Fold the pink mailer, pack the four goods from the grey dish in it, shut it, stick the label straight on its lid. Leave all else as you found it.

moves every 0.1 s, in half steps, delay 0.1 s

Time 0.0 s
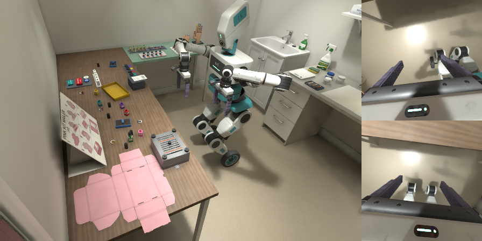C540 R511705578500600500460500592128e504645653 L573701528500600500460500592128e644636505

hold
R500496500 L500496500
R500482500e500482500 L500484500e500482500
R500466500e500466500 L500466500e500466500
R500454500e500456500 L500454500e500456500
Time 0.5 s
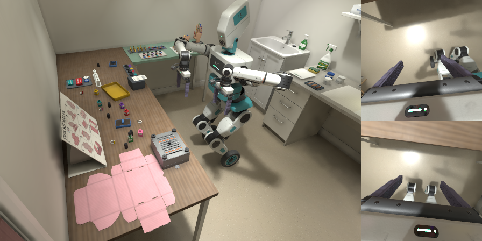C540 R511702578500600500460500592128e504643653 L572699527500600500460500592128e645634505

R500448500e502454499 L500448500e501454502
R500452500e502456499 L500452500e501456502
R500462500e500460500 L500462500e500460500
R500462500e500460500 L500462500e500460500
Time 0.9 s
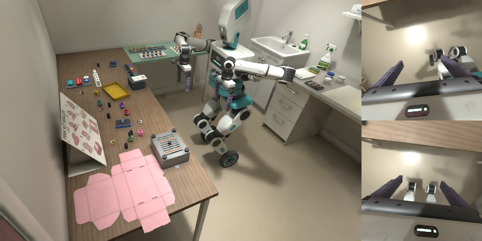C540 R511691578500600500460500592128e504634653 L573688528500600500460500592128e645624506

R500462500e500462500 L500462500e500462500
R500462500e500464500 L500462500e500464500
R500468500e498466501 L500468500e499466498
R500480500e498472501 L500480500e499470496
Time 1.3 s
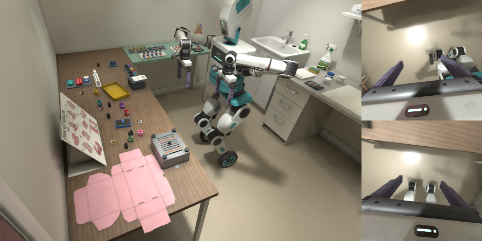C540 R511683578500600500460500592128e504625653 L573680527500600500460500592128e645616506

hold
hold
hold
hold
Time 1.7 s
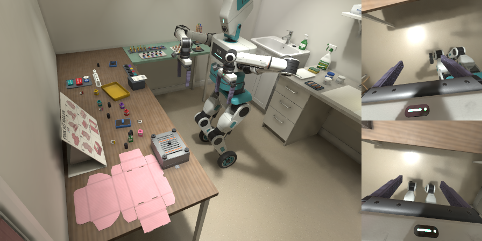C540 R511682578500600500460500592128e504622653 L573678528500600500460500592128e644612505

hold
B500500501
B501500505
B503500512
B505500519
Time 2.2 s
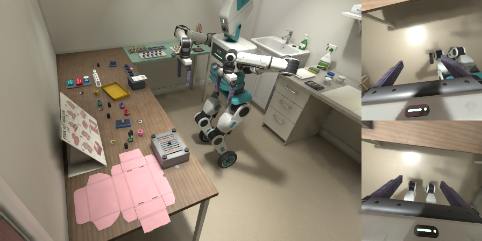C540 R512682577500600500459500591128e503622651 L573678527500600500459500591128e646612506

B506500525
L502500499 B507500531
B508500537
R501500497 B510501543
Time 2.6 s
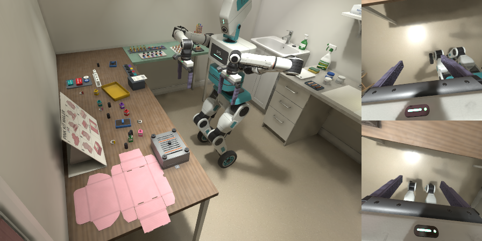C540 R513682570500600500453500588128e500622643 L579678524500600500453500588128e652613507

B511501549
B512501554
B513500559
B515500563
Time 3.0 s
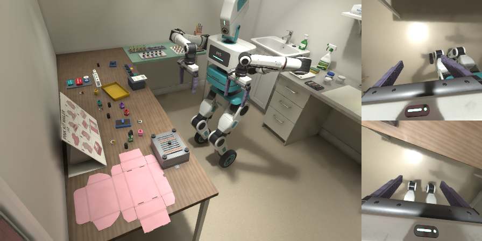C540 R520682554500600500440500580128e495622625 L591678518500600500440500580128e666613513

B516501568
L502500499 B516502571
B516502574
B517501577
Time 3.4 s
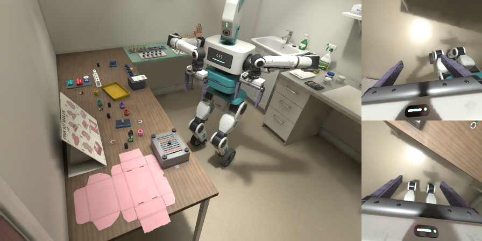C540 R531682534500600500425500566128e493622599 L609678514500600500425500566128e683613524

B518501580
R502500499 B519501582
B519501582
B519501583
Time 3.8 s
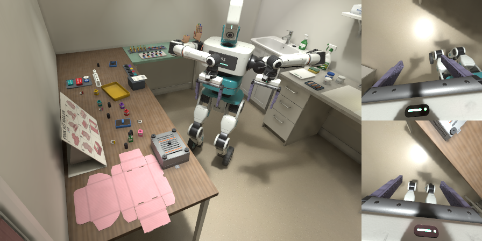C540 R551682515500600500411500546128e498622568 L630678514500600500411500546128e701613542

B519502583
B519502583
B519502583
B518501581
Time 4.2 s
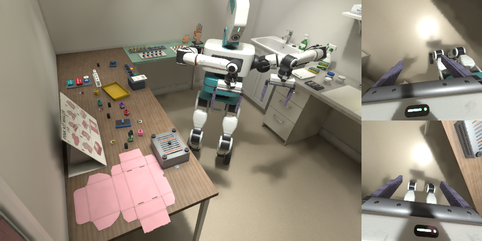C540 R575682500500600500402500522128e511622538 L652678519500600500402500522128e713613564

B518501579
B517501577
B517501574
B516501571
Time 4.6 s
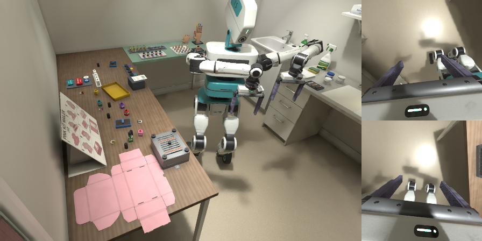C540 R602682492500600500400500498128e530622513 L672678530500600500400500498128e720613588

B515501567
B514501562
B513501558
R497500499 B512501553
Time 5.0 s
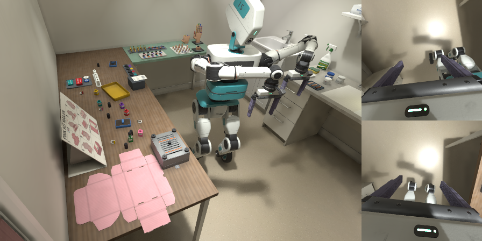C540 R625682491500600500403500477128e550622496 L686678542500600499403500477128e721613609

B511500548
B510500542
L499500498 B508500537
L499500498 B507500530
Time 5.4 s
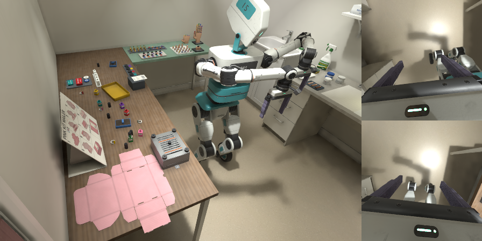C540 R641682492500600500407500463128e567622487 L694678552500600499407500463128e718613624

B506500524
B504500518
R497500499 L499500498 B502500511
hold
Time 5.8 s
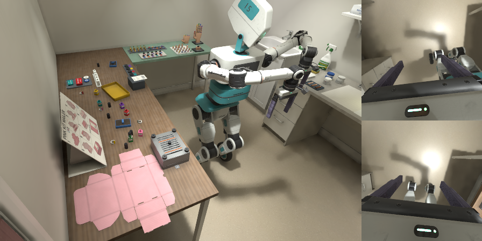C540 R650682494500600500410500455128e576622483 L697678558500600500410500455128e716613631

B502500498
B506500491
R502500499 B510500484
B514500476
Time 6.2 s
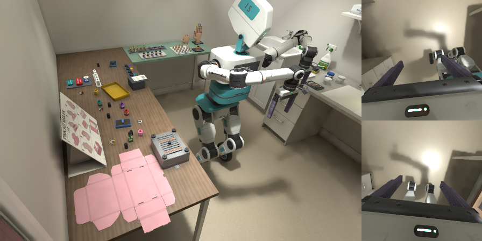C540 R650681493500600500410500456128e576622481 L698678556500600499410500456128e717612629

R499500498 B518500470
B523499463
B526499457
L499500496 B530499451
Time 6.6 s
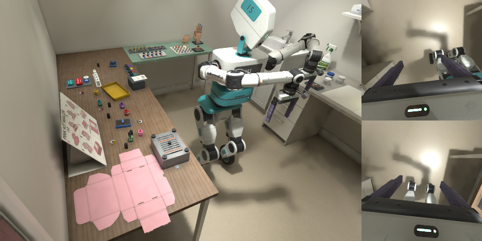C540 R644681481500600500407500464128e569622476 L698678540500600500407500464128e723612610

B533498446
R499500498 B536498440
B538498435
B541498431
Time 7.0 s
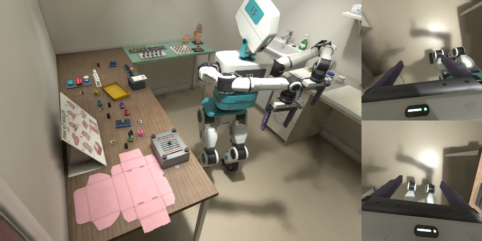C540 R631681460500600500402500480128e557622468 L694678509500600500402500480128e731612575

B543497428
L499500498 B545496425
R498500501 B547496422
R498500501 B549497420
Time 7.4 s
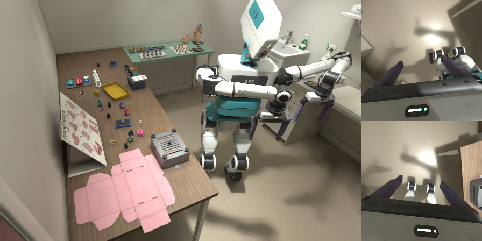C540 R609681437500600500400500502128e538622461 L681678471500600500400500502128e731612527

B549497418
B549496417
B550496417
R498500501 B550496417
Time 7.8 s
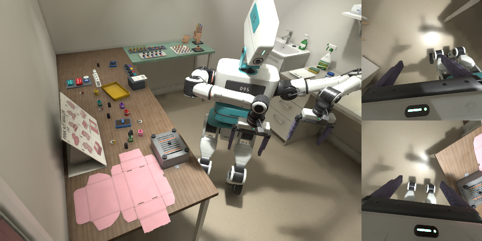C540 R578681417500600500404500527128e516622458 L657678432500600500404500527128e719612473

B549496418
B548496420
B546497423
B545497425
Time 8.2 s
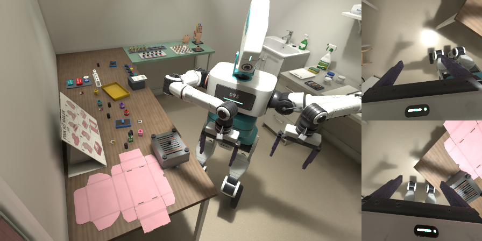C540 R543681405500600500413500550128e493622461 L623678400500600500413500550128e694612425

B543497428
B541497432
B538498436
B535498441
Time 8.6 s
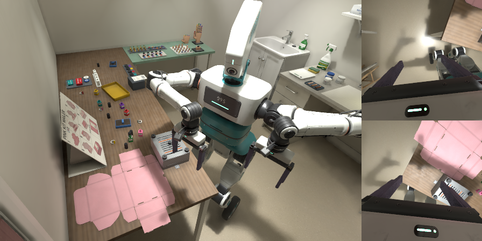C540 R511682402500600500427500568128e474622468 L587678380500600500427500568128e662612388

B532498446
B529499452
B525499458
R502500499 B521500465
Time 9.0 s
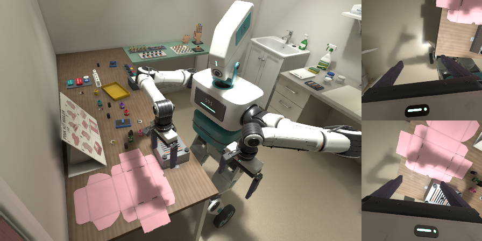C540 R486682405500600500439500579128e461622476 L558678370500600500439500579128e633612366

L503500501 B517500471
B514500477
R502500499 B510500484
R502500499 L502498499 B505500492
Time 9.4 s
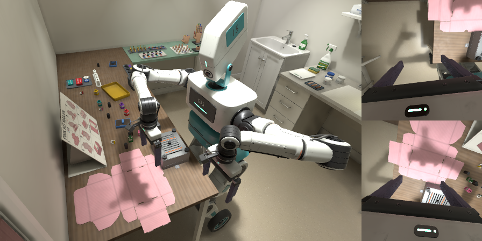C540 R473682408500600500447500585128e455622481 L541678367500600500447500585128e615612355

hold
L503500501
hold
hold
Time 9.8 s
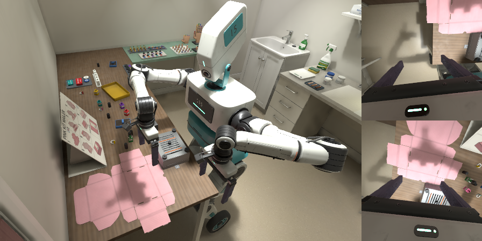C540 R471682409500600500448500585128e454622481 L539678366500600500448500585128e613612354

hold
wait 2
L501502497
L502502495501496502500
L502504493501494504500e511512500
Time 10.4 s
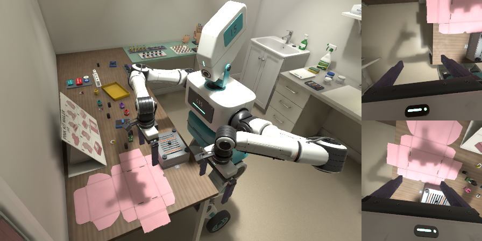C540 R471682409500600500448500585128e454622481 L539678366499600500448500585128e613613354

L503508490501492504500e513514501
L504510490501492504500e517520500
L504512488502490506500e521528498
L502516488503488507500e518534497
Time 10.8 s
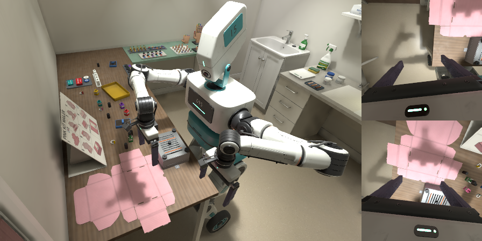C540 R471682409500600500448500585128e454622481 L540680364496600501443497582128e616616354

L499520492505488507500e519540494
L495522493506490509500e515546494
L491526495506490509500e510546494
L487528499506492509500e503552490
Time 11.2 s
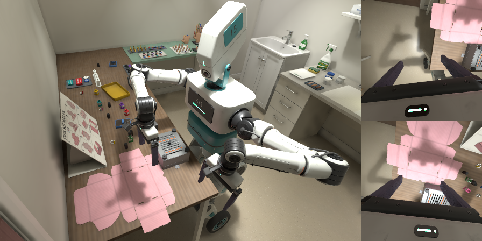C540 R471682409500600500448500585128e454622482 L539684362489599505436489576128e620626352

L480528504506494509500e495556487
L474530510507496508500e490554485
L469530514505500507500e481550484
L464526518503502507500e471548481
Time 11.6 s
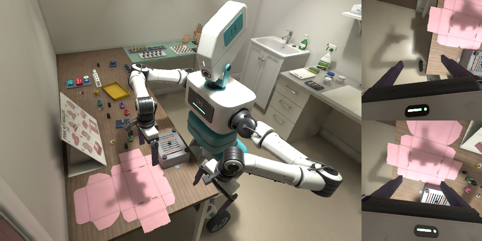C540 R471682409500600500448500585128e454622482 L534691363483598509434481573128e620637350

Re501500502 L460524524502504506500e464544480
L456522526501506504500e459536478
L451520528498510505500e444530477
L454518529495512504500e449520479
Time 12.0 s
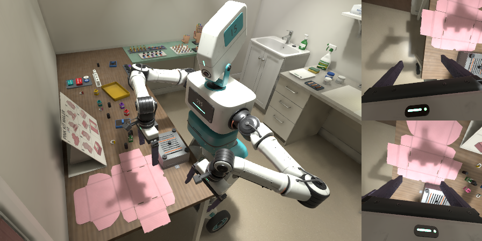C540 R471681409500600500448500585128e454621481 L525696369479597511438478575128e612647346

L459512527493512503500e448512482
L460510524490512502500e446504483
L463508521490512502500e445496487
L468504517488512503500e453488491
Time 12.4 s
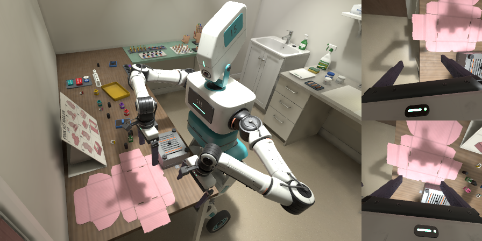C540 R471681409500600500448500585128e454622481 L516699374479597507446482582128e599650341

L471504514486510501500e453484491
L474502510486510501500e458480493
L479500506487508501500e464480495
L484500504487506501500e466480496
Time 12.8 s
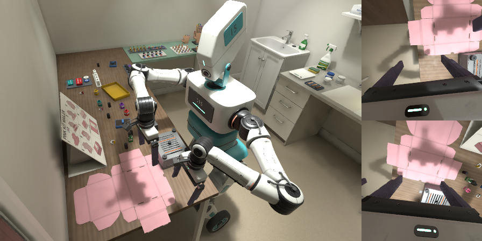C540 R471681409500600500448500585128e454621481 L510699377478598498452491587128e589647339

Re500506500 L487500501487506501500e471480498
L489498500491506499500e478480500
L491498499494504500500e485488500
L495500498494502500500e491494499
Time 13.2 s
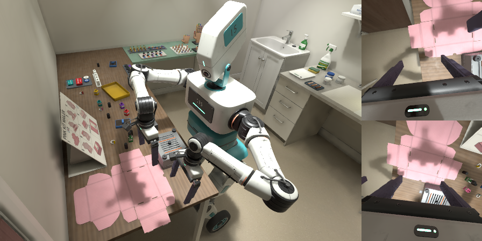C540 R471681409500600500448500585128e454622481 L507699377478597491456498590128e582642339

Le496496500
hold
L498498501
hold
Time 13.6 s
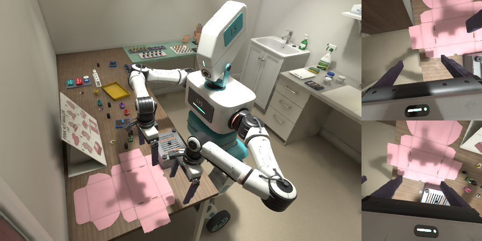C540 R471681409500600500448500585128e454622481 L506699377478597489457500590128e581641339

hold
R480510499498508501493 L486510514499500503500
R461520498494518502481 L469520530498500505500
R443528497491528504500 L449532546497500508500
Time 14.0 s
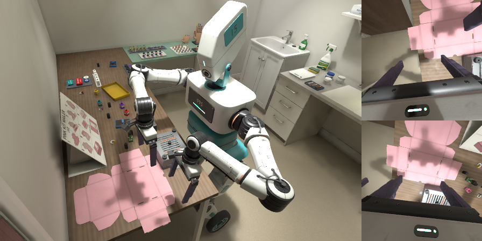C540 R469683408499600499452501588128e453622482 L504701379477597489457500590128e579642339

R435530498491532504474 L438538555496500510500
R432532497491534504500 L436542560494500513500
R431532495489534504489 L435542563494500513500e405518527
R432532497489534504500 L434542561496500512500
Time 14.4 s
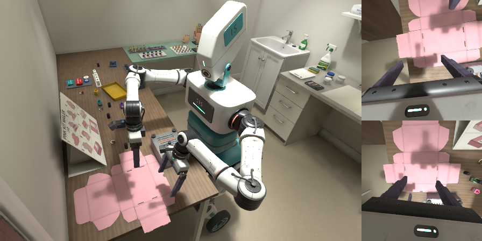C540 R455690408496600492474506596087e449626487 L491710391470594485456500590128e561646341

R432530497489534504489 L432540562496500512500
R434530496490534506500e490508519 L435544563494500513500
R434532496490536506489 L439544559494502513500
R434530496489536504500 L449546546497502510500
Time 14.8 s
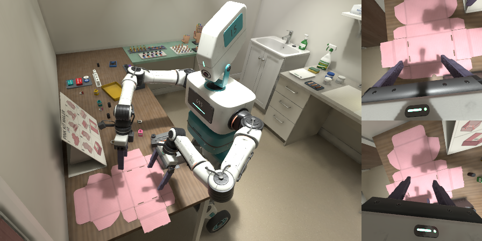C540 R440697407489598486500514599065e447630491 L476719404462590481456501590128e540651350

R435532498489534504488 L463548532498500507500
R434530496490534506500 L483550516
R436530495490534506489 L496548506
R436530495489536504500 L500540500
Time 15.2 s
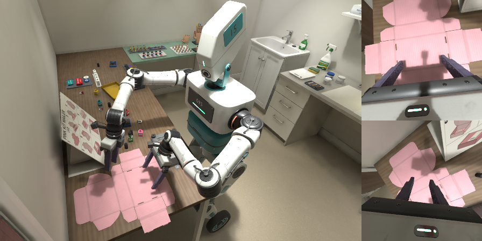C540 R425704406482597482526522594042e446633493 L469730410458589479456500590128e531658358

R434530496489536504489 L500530500
R434532496489534504500 L501524502
R434530496490534506488 L500520500
R432532497490534506500 L502518499
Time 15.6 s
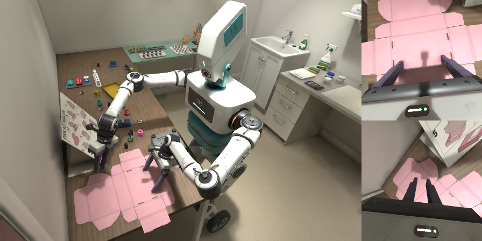C540 R411710405474595480549530582020e445638491 L469735410457588480456500590128e532662358

R431534495489534504490
R431538495489534504500
R436538495489534504495
R447544495488534503500
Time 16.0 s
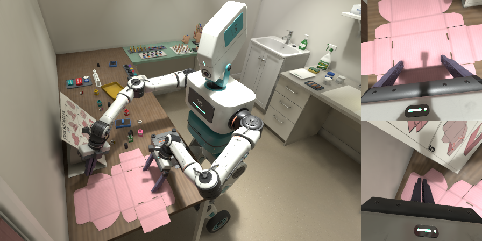C540 R396718404466592481567538563000e447644486 L469735410457588479456500590128e532662358

R460550497487532501500
R478552498489528500500
R491546499490522497500
R497528499495512498500
